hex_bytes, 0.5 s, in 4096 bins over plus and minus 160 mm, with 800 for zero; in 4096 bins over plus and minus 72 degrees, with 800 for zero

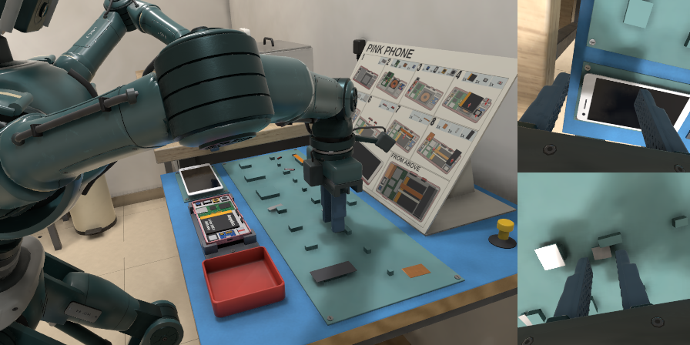R 98 353 582, 0 100 0, 27 0 -96, 25. L -141 302 899, 0 100 1, 31 0 -95, 66. Base. Camera 376, -3 40 92, 100 9 0

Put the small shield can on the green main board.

8047F987A7FF801810C5C800800800800800800661800800800
